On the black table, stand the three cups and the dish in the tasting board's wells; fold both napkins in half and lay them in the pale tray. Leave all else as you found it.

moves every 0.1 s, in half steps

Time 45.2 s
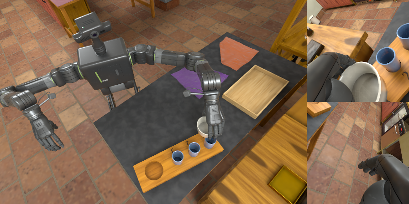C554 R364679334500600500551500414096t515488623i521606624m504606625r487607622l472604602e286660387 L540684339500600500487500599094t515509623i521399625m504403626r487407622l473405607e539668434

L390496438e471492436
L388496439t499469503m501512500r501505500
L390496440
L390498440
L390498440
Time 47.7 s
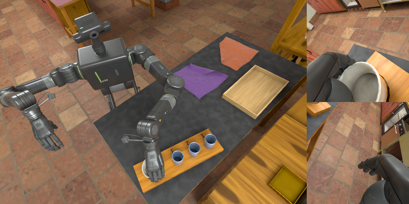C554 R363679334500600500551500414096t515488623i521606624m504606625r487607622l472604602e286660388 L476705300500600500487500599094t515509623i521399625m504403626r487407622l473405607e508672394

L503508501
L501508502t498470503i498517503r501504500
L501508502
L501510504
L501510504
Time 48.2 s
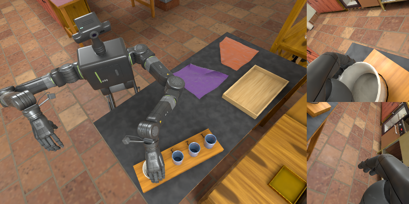C554 R363679334500600500551500414096t515488623i521606624m504606625r487607622l472604602e286660388 L476707300500600500487500599094t514509623i521398625m504402626r488407622l473405607e508674395

L501510504
L501508502
L501508502t501470503r501505500
L501508502
L501506504
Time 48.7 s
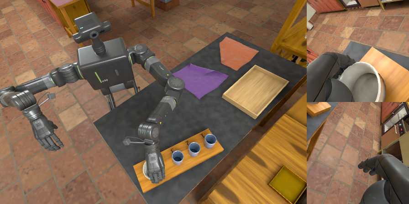C554 R363679334500600500551500414096t515488623i521606624m504606625r487607622l472604602e286660388 L476710300500600500487500599094t514509623i521398625m504402626r488407622l473405607e508675395

hold
L503498503
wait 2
Rt500504501i500496501m500496500r500496500l500497502 Lt499482503i499511502m500507500r500502500
R502496506500498500500t500510501i500490501m500490500r500490500l500493504 Lt500497501i500502501m500501500r500501500
Rt500511501i500488501m500488500r500488500l500491504 Lt500501500i500499500m500499500r500499500l500499500
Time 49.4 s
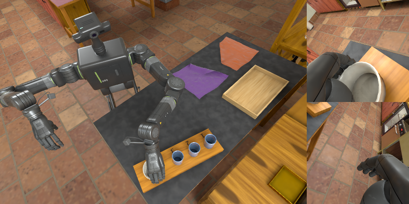C554 R363679334500600500551500414089t515495624i521598626m504600625r488600622l472600605e286660388 L476711300500600500487500599096t516511623i521396624m504402626r487407622l473405607e508676395

R502496506500498500500t500512500i500489500m500488500r500488500l501491504 Lt500501500i500499500m500498500r500498500l500498499
R503498507500496500500t500505501i500499500m500499500r500494500l501495502 Lt499500500i499500500m500498500r500497500
R503498507t500516501i500493501m500496500r500496500l500497502 L501494502t499500500m500497500r500497500l500497499
R504498509500496500500t500501500i500501500m500499500l500498501 L501484502t499503499i499496499m500493500r500492500l500492496
R504498509500494500500t500511499i500494500m500495500 L501468502t499508495i500490495m500488496r500484496l500488493
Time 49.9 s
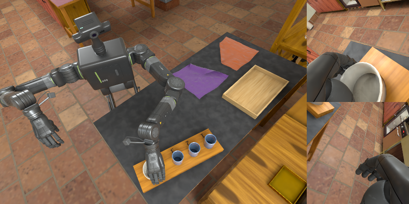C554 R363679335500600500553500415066t515509625i521589626m504592625r488591622l472592608e285660388 L476710300500600500487500599096t515514622i521393624m504397626r487402622l472401605e508675395

R504498509500494500500t500495499i500502499m500498500 L501438504t499510494i500489494m500488495r500484496
R504498509498494501500t500501500i500499500m500498500 L497414508t500501500i500501501m500504501r500505501l500502501
R504496511500492500500t500494500i500501500 L481406529502502499500t500491504i500513505m500511502r500509503l500511506e499450498
R504496511500492500500 L464416555i500516506m500511503e512456508
R503496512500492500500 L449440583504504500500t500489504i500516503m500510501r500507500e521470515
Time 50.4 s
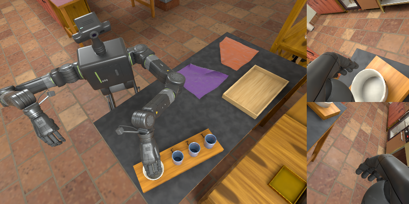C554 R364679337500600500558500419068t515506625i521589626m504589625r488590622l472591608e285660389 L473693305500600500487500599096t515514622i521400626m504399625r487399622l472402605e508666395

R505498513500492500500 L439462597507504502500t500490502i500508499m500511500r500511500e522486517
R505498513500492500500 L436476605507504502500t500492501i500505498m500512500r500512500l500502501e518490514
R504498511500492500500 L432478606506504500500t500494500i500507499m500511500r500511500l500506503
R504498509500492500500 L431480604507504502500t500492500m500505500r500505500l500509503
R504496509500492500500 L431478604509506501500t500488500i500506500m500504500r500504500l500508502
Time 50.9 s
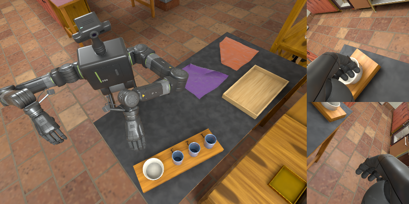C554 R365679339500600500564500423069t515505625i521589626m504589625r488590622l472591608e284660389 L455685331500600505491495599071t515500624i521413625m504414625r487414622l472411609e512663398

R504498509500494500500 L432478606509506501500t500494501m500501500
R504498509500494500500 L432478606507506502500t501486500i500509500m500505499r500501500e486478492
R504498509 L430478607507504502500t500497500i500501500m500501500e484460493
R503498507498496501500 L431478604507504502500t500495500i500503500m500502500e483430500
R503498507 L434478601509504501500t500502500i500497500m500498501e483418505
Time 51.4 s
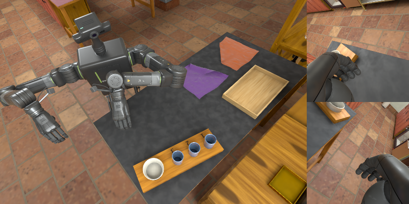C554 R365679340500600500567500426069t515505625i521589626m504589625r488590622l472591608e284661390 L438680355500599510495490599056t515489625i521418625m504417625r487415622l472413609e510656397

R502496506500498500500 L440480592507504502500e480418508
R502498506500498500500 L454486574e478440504
L470490550504502500500e480466499
R503498503500498500500 L487494527
R503496501
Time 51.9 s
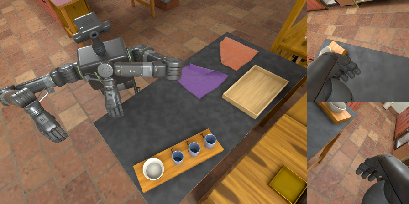C554 R365679341500600500568500427069t515505625i521589626m504589625r488590622l472591608e284661390 L430678368500599514497486599059t515490625i521416625m504416626r487415622l472413609e506643398

hold
L501498502
hold
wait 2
R502496506 L503500503
hold
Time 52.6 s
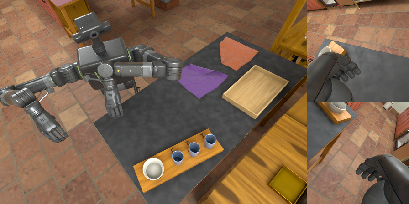C554 R365679341500600500568500427069t515505625i521589626m504589625r488590622l472591608e284661390 L430678368500599514497486599059t515490625i521416625m504416626r487415622l472413609e506643398

hold
hold
R503498501
B499504502
B496510505
B493518508
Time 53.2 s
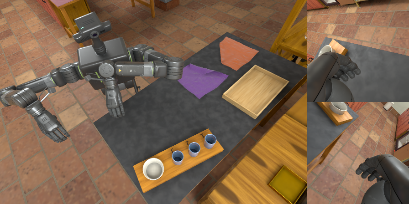C554 R367679341500600500569500427069t515505625i521589626m504589625r488590622l472591608e286661390 L431678369500599514496486599059t515490625i521416625m504416626r487415622l472413609e508643400

R507494508 B491526511
B488534515
B485541518
B482547521
B481552523
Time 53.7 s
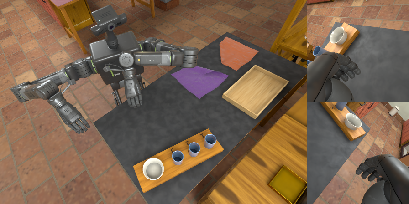C554 R393679353500600500573500432069t515505625i521589626m504589625r488590622l472591608e306661395 L455678385499599514490486598059t515490625i521416625m504416626r487415622l472413609e527643417

B479556525
B477561527
B475564529
B474568530
B473570531
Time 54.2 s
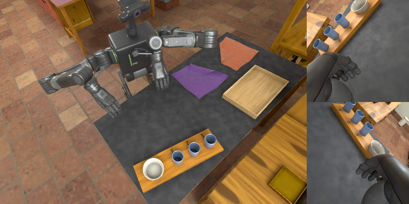C554 R427679371500600500579500439069t515505625i521589626m504589625r488590622l472591608e339661407 L486678408498599514481486597059t515490625i521416625m504416626r487415622l472413609e557643450

B473570531
B473570532
B474569531
B474568531
B475565529
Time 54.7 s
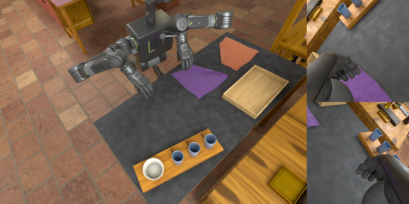C554 R467679398500600500585500448069t515505625i521589626m504589625r488590622l472591608e375661424 L522678442496599513470486594059t515490625i521416625m504416626r487415622l472413609e587643491

B476563528
B478559526
B480553524
B482548522
B485541518
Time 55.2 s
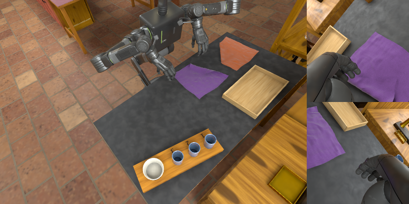C554 R497678424500600500590500456069t515505625i521589626m504589625r488590622l472591608e404661440 L548678472495599513462486591059t515490625i521416625m504416626r487415622l472413609e608643527

B487535515
B490528512
B492521510
B495513506
hold
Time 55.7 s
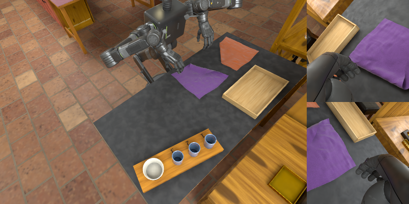C554 R510678437500600500592500460069t515505625i521589626m504589625r488590622l472591608e416661449 L559678487494599512458486590059t515490625i521416625m504416626r487415622l472413609e617643544

hold
hold
hold
hold
hold
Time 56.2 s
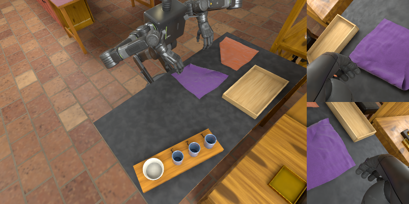C554 R510679436500600500592500460069t515505625i521589626m504589625r488590622l472591608e416661449 L558678487494599513458486590059t515490625i521416625m504416626r487415622l472413609e617643544

hold
hold
hold
L494506496497506499500t500496500i500505500m500505500r500505500l500506500
L488516485493512498500
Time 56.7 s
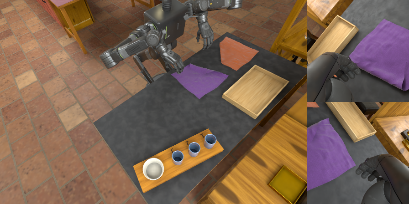C554 R510679436500600500592500460069t515505625i521589626m504589625r488590622l472591608e416661449 L558679486495599512460487591055t515488625i521419625m504418626r487417622l472417609e617643544

L476532473488520498500t500496500i500505500m500505500r500505500l500505500
L468544461485526500500t500496500i500503500m500503500r500503500l500502500
L460554453480534499500
L458558448478536500500t500490499i500505500m500503499
L458558448478536498500t500499499i500501500m500501499r500501500
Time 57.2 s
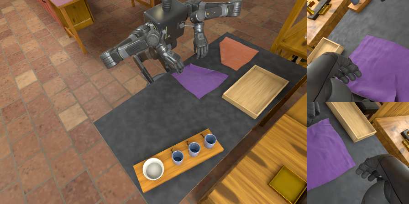C554 R510679436500600500592500460069t515505625i521589626m504589625r488590622l472591608e416661449 L550691474498600499483500599042t515480624i521425625m504423625r488421622l472420609e616652538

L458556448478536498500t500501500i500499500
L458556448478538498500m500499500
L461558449478536500500e491552482
L465556454480534499500
L471550460482530498500
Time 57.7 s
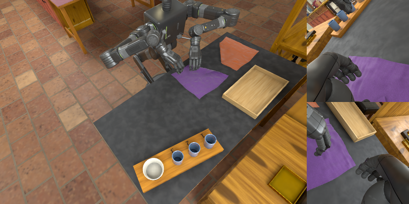C554 R510679436500600500592500460069t515505625i521589626m504589625r488590622l472591608e416661449 L540704461497599484513516598046t515484625i521423625m504423625r488422622l472420609e614665533

L481544473487520499500
L488542485492510501500
L494542496
L497542499
L501534502
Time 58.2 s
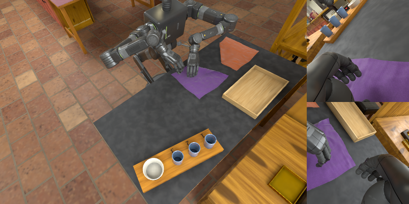C554 R510679436500600500592500460069t515505625i521589626m504589625r488590622l472591608e416661449 L538715457496598479519521596046t515484625i521423625m504423625r488422622l472420609e613674533

L501526504
L502514506500502500500
L504504511500504500500
L511500522500508500500
L520500535500514500500t499502500e528490534
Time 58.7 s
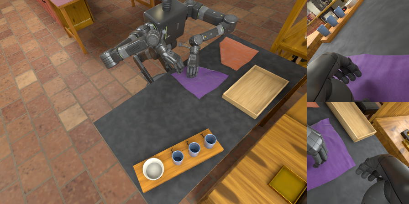C554 R510679436500600500592500460069t515505625i521589626m504589625r488590622l472591608e416661449 L539718460495598480523521595044t516481624i521423625m504423625r488422622l472420609e614677534

L529500553500524500500t499503500e543486556
L537500567500532500500e551482575
L543500576500536500500t499504500e553482586
L544502579500536500500t499505500e549478592
L544502579500536500500t499505500
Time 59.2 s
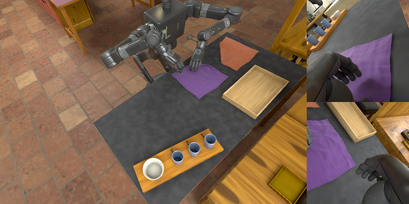C554 R510679436500600500592500460069t515505625i521589626m504589625r488590622l472591608e416661449 L547718476490598482547521586043t515481624i521423625m504423625r488422622l472420609e625672552

L544502579500536500500
L543502578500536500500t500507500
L543502578500536500500t500507501
L542502574500536500500t500508501
L538502569503532501500t500508501
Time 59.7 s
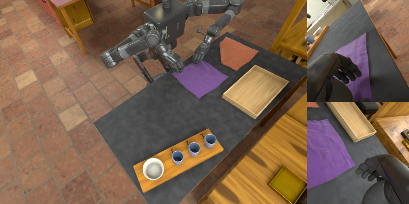C554 R510679436500600500592500460069t515505625i521589626m504589625r488590622l472591608e416661449 L556718492486598484568521570043t514481624i521423625m504423625r488422622l472420609e632667574

L528502556503526501500
L520502539502518499500t501510501
L511502523500510500500
L508500514t502510501
L503490507
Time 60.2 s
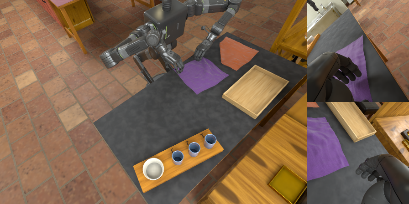C554 R510679436500600500592500460069t515505625i521589626m504589625r488590622l472591608e416661449 L560718500484598486577521561046t513483624i521423625m504423625r488422622l472420609e632669583

L501476504t503509500
L504452499502496499500e500472500
L509434496502492499500t500502499i500495500m500495500r500495500l500495500e500462504
L511436496503480501500t499504500i500489500m500489500r500489500l500489500e498458512
L516452496504468500500t499504500i500489500m500489500r500489500l500490499
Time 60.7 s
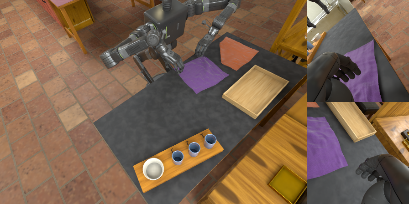C554 R510679436500600500592500460069t515505625i521589626m504589625r488590622l472591608e416661449 L562706500485598487571520567063t515493624i521415625m504415625r487415622l472412609e632663584

L518466497506460500500
L522470496506458498500l500498500
L524472495506458498500
L524472495506458500500
L524470495508458499500
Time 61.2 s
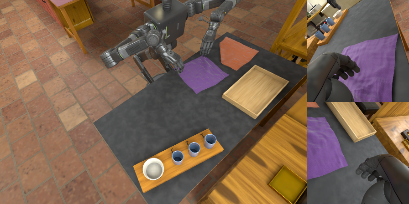C554 R510679436500600500592500460069t515505625i521589626m504589625r488590622l472591608e416661449 L568699498490599488544515589070t515496624i521411625m504411625r487410622l472408608e631656587

L525470497508458499500
L524470495506458498500
L524472495506458500500
L524470495506458500500e492468490
L524470495506458500500e490460491
